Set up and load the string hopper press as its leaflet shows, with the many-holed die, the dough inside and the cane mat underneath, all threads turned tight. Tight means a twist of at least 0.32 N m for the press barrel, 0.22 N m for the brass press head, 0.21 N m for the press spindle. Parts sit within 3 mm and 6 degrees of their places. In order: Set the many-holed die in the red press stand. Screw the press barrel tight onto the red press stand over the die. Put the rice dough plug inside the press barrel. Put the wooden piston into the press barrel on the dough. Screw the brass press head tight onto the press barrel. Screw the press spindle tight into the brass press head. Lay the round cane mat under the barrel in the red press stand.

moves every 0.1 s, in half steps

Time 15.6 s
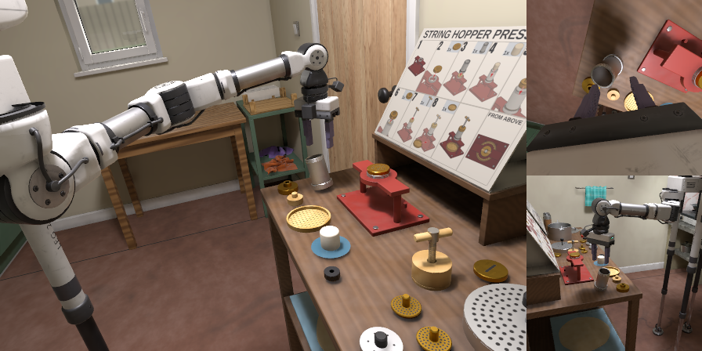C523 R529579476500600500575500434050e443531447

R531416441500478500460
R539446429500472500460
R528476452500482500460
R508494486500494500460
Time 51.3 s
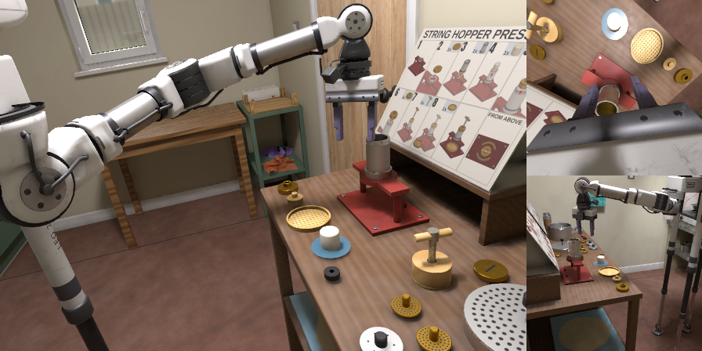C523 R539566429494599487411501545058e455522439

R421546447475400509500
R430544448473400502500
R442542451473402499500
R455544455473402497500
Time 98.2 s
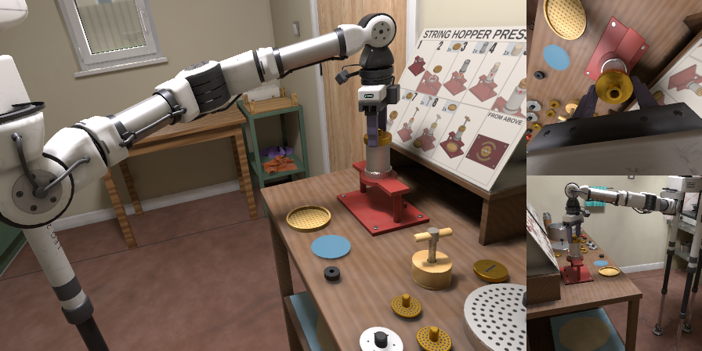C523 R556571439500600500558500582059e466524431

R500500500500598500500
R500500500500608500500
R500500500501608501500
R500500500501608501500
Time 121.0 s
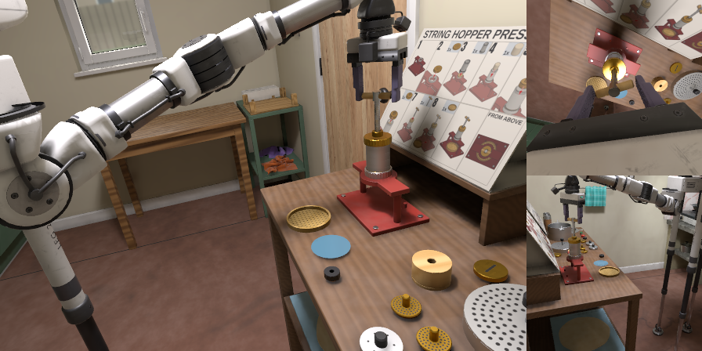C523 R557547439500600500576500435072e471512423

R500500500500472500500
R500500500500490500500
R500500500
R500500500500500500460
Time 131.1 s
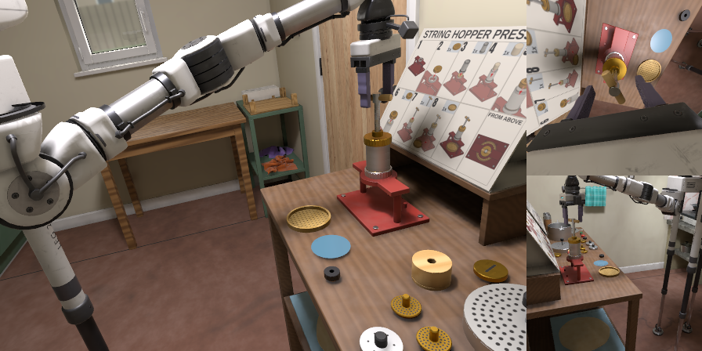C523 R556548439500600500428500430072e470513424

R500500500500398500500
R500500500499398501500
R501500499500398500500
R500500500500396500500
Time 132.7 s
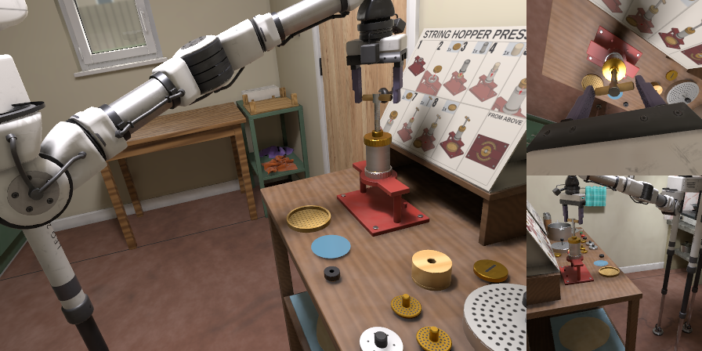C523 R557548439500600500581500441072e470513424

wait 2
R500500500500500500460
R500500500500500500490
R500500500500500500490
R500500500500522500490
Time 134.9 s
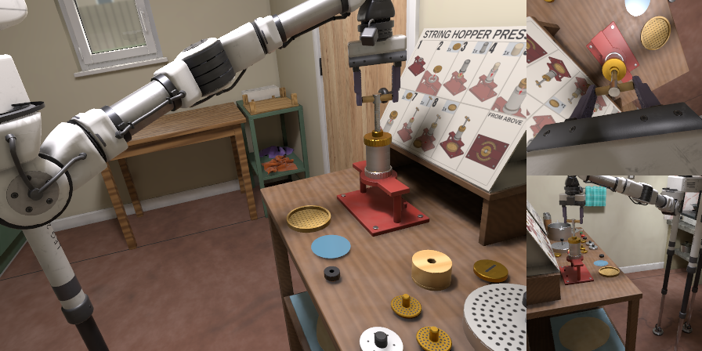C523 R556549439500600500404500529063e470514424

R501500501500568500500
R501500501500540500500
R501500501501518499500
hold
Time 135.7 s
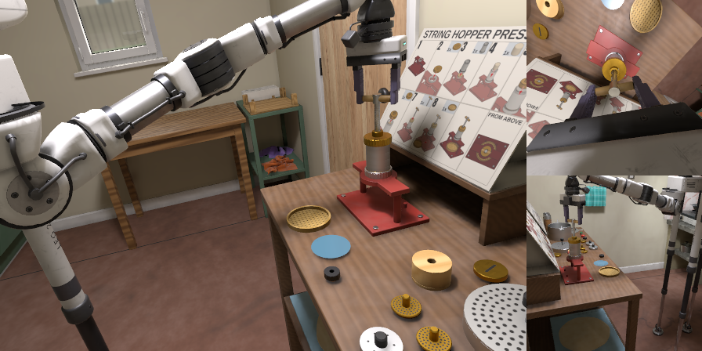C523 R556549439500600500420500560063e470514424

hold
hold
hold
R500498500500492500500
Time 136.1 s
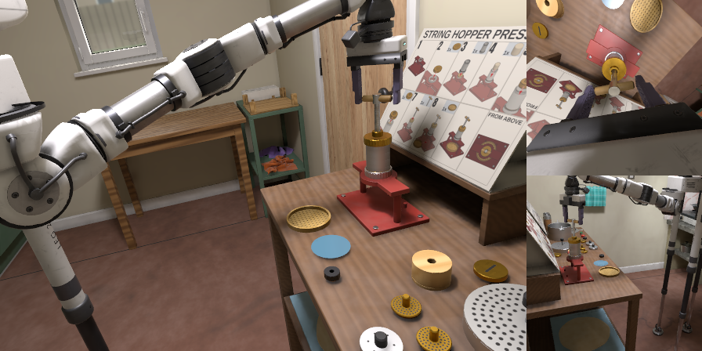C523 R557549439500600500419500559072e471514424

R500500500500458500500
R500500500500422500500
R500500500500402500500
R500500500500398500500
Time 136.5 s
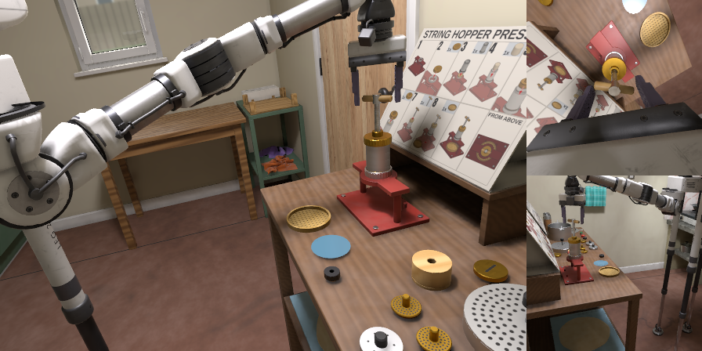C523 R556549439500600500401500516072e471514424

R500500500500396500500
R500500500500396500500
R500500500499398499500
R500500500500398497500
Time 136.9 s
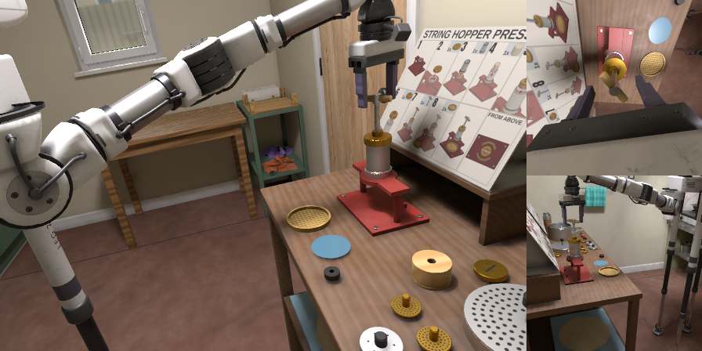C523 R557549439500600500417499445072e471514424

R500500500500398500500
R500500500500398500500
R500500500500396500500
R500500500500396500500
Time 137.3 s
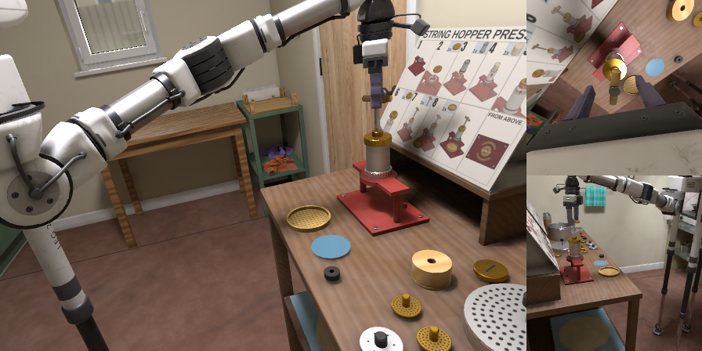C523 R556549439500600500476500403072e470513424

R500500500500398500500
R500500500500398500500
R500500500500398500500
R500500500500400500500
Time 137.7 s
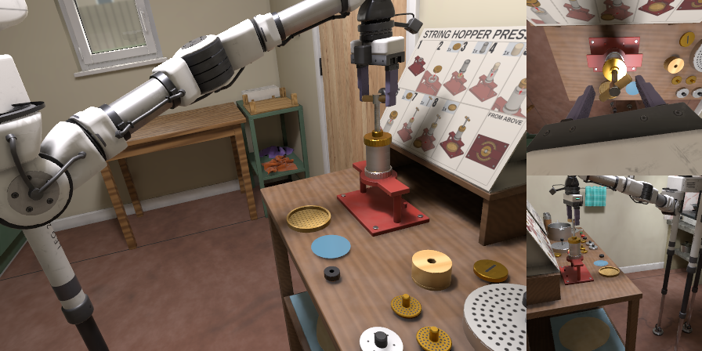C523 R556549439499600500548500413072e470513423

R500500500500420500500
R500500500501446499500
R500500500501472499500
hold
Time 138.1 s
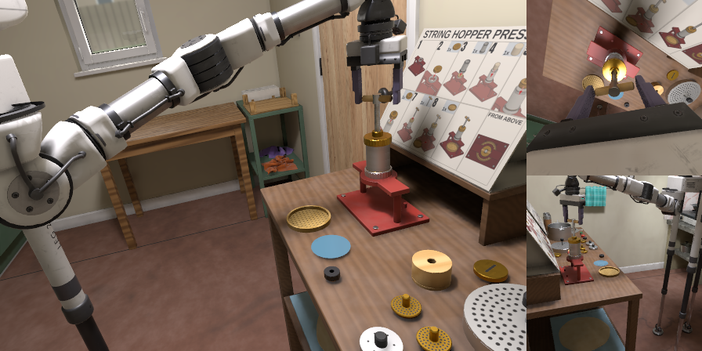C523 R556549439500600500581500441072e470512424

hold
R500500500500502500460
R500500500500502500460
R500500500500500500460
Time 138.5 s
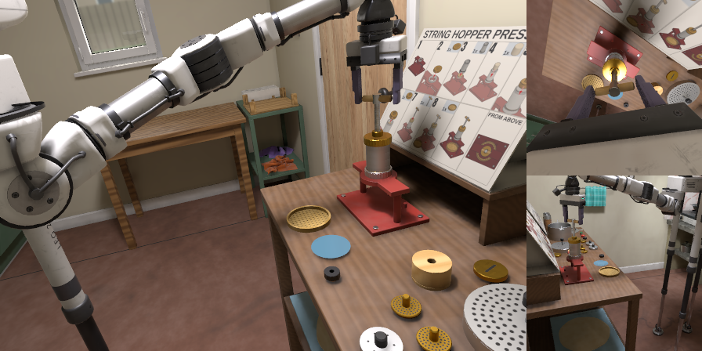C523 R556549439500600500581500441072e470512424

hold
R500500500500500500460
R500500500500500500490
R500500500500508500490
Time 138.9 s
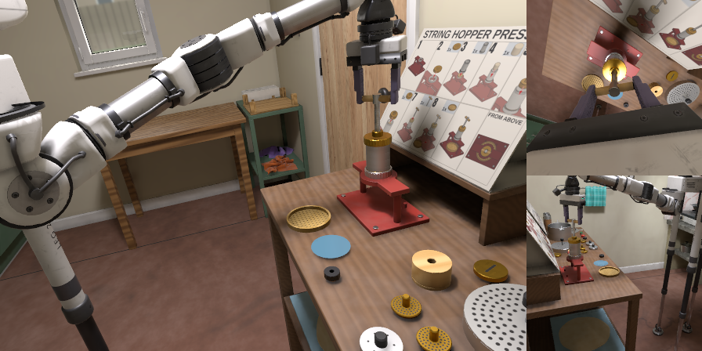C523 R556549439500600500581500441063e470512424

R500500500500542500490
R500500500500578500500
R500500500499598501500
R500500500499602501500
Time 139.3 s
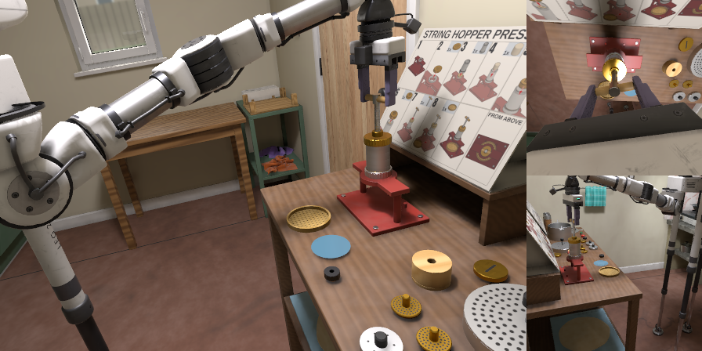C523 R557549439500600500537500407063e470513424

R500500500500604500500
R500500500500604500500
R500500500500602500500
R499500501500602500500
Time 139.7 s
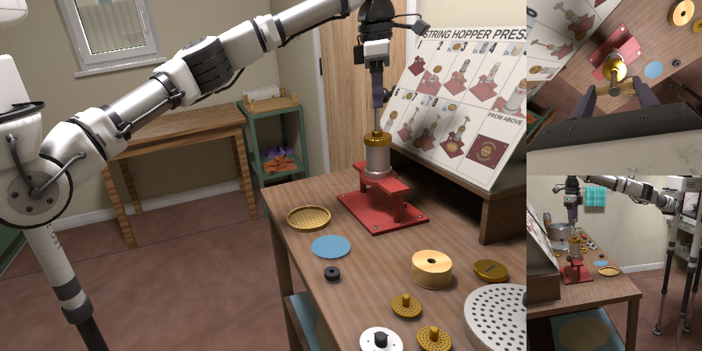C523 R557549439500600500464500407063e470513424

R499500501500604500500
R499500501500604500500
R499500501500602500500
R500500503503602500500
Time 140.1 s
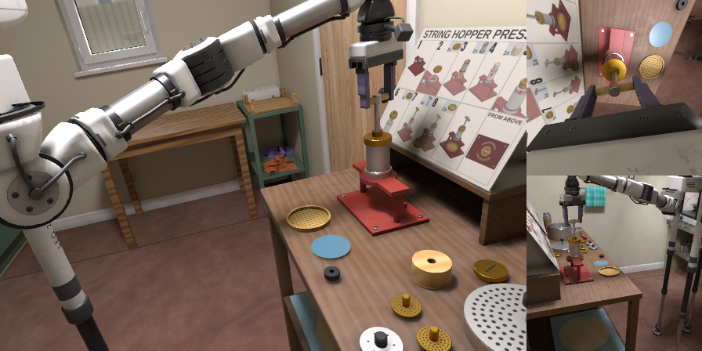C523 R556549439500600499410500456063e470514424

R500500503503602500500
R500500503500602500500
R500500503500604500500
R500500503500600500500
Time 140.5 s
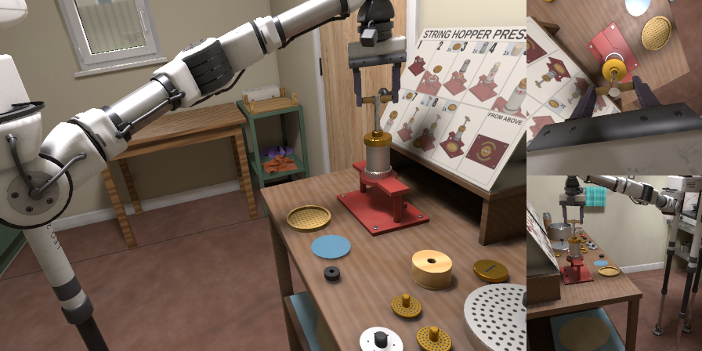C523 R556549439500600499404500529063e470514424

R501500501501578499500
R501500501501554499500
R501500501500528500500
R503500503500510500500
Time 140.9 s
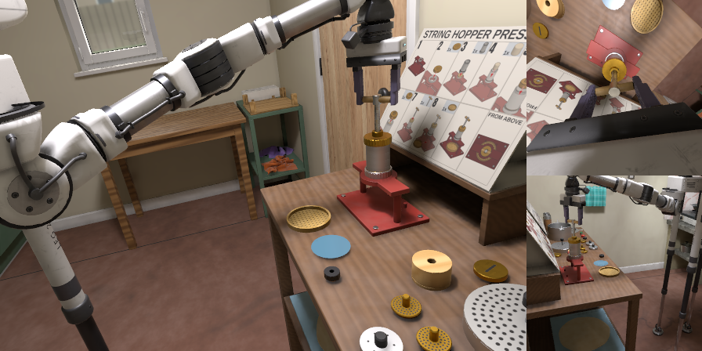C523 R556549439500600499419500559063e470514424

hold
hold
R501498501501500499510
R501498501501498499509
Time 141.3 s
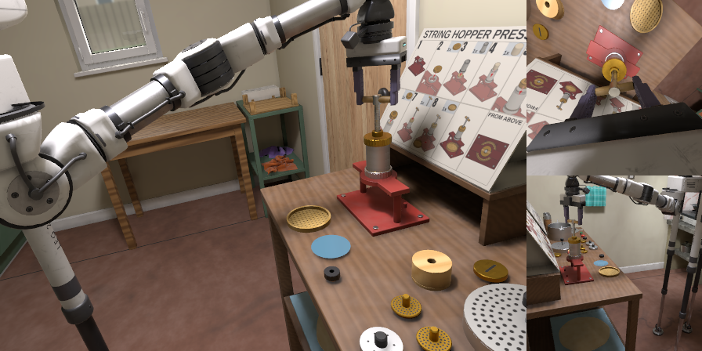C523 R556549439500600500420500560063e470514424

hold
hold
hold
R501500501500500500500
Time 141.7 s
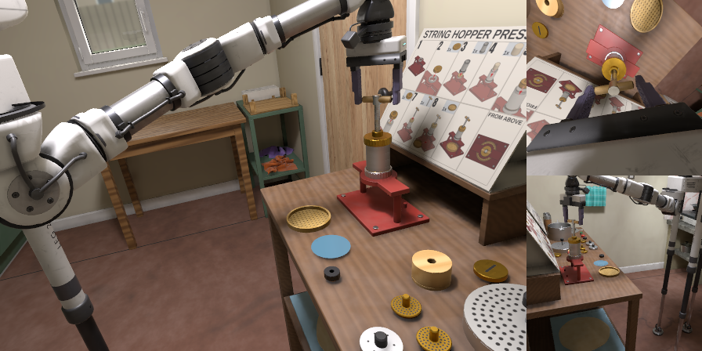C523 R556549440500600500419500559072e470514424

R500500500500492500500
R500500500500454500500
R500500500500412500500
R501500499500390500500
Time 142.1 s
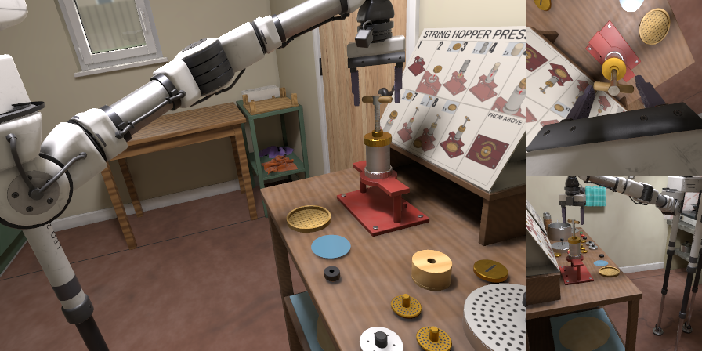C523 R556549440500600500402500521072e470514424

R501500499500386500500
R500500500500386500500
R500500500500386500500
R500500500499386499500
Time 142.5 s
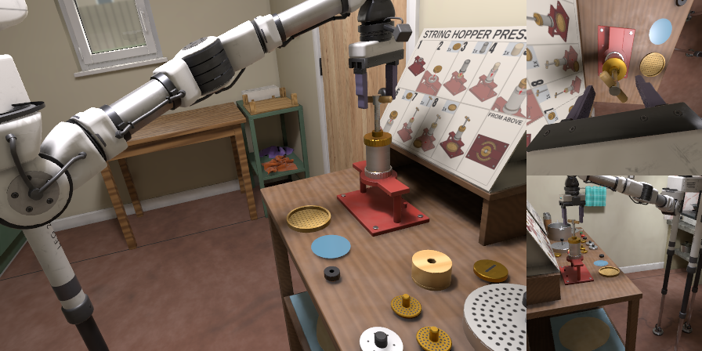C523 R557549439499600500418500442072e470513424

R500500500499386499500
R499500501500386500500
R500500500500386500500
R500500500500386500500
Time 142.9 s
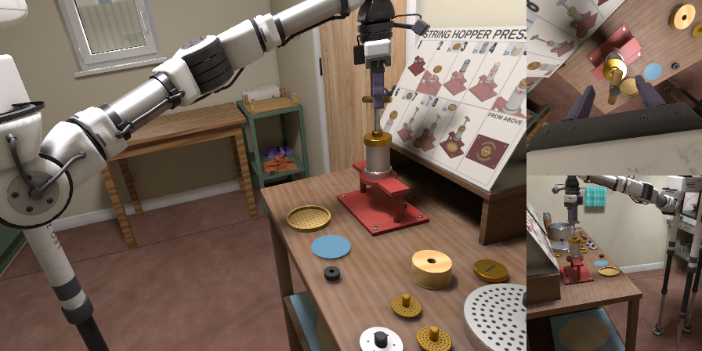C523 R557549439500600500487500401072e470513424

R500500500500386500500
R500500500500386500500
R500500500500386500500e500504500
R500500500500386500500
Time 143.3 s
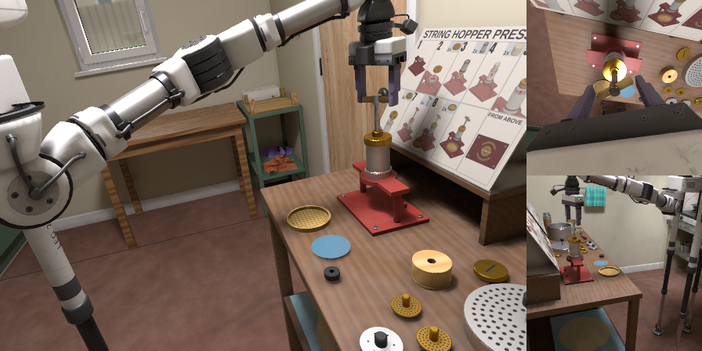C523 R556549439500600500564500424072e470513424

R500500500500386500500
R500500500500386500500
R500500500500386500500
R500500500500386500500
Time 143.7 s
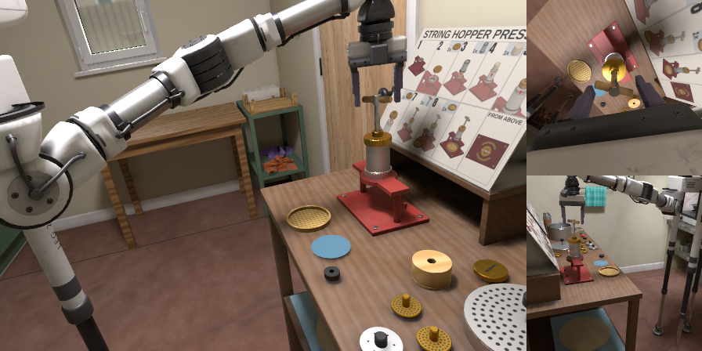C523 R557549440500600500600500496072e470513423

R500500500501386499500
R500500500500386500500
R500500500500390500500
R500500500500414500500
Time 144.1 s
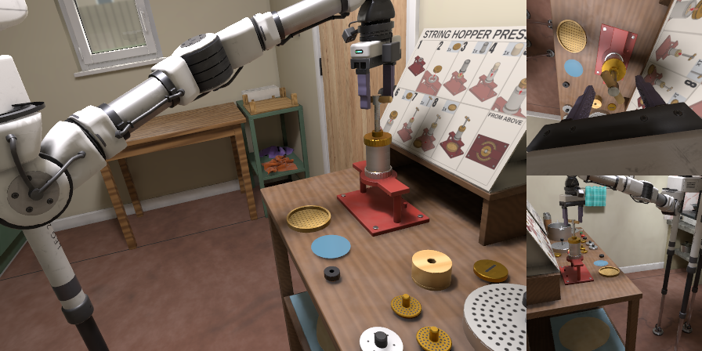C523 R557549439500600500573500568072e470512423

R500500500500442500500
R500500500500472500500
hold
R500500500500500500500
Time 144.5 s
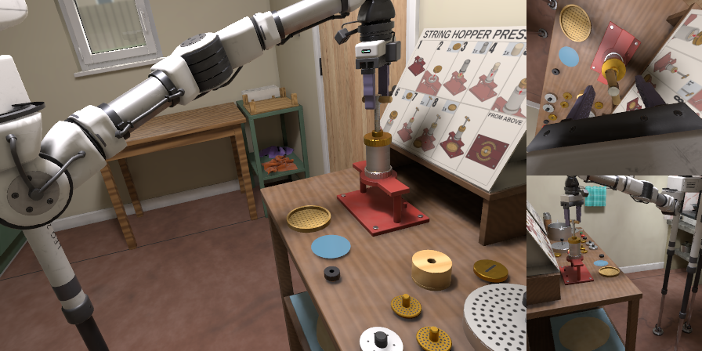C523 R557549439500600500559500581072e470512423

R500500500499500499460
R500500500499500499460
R500500500500500500460
hold
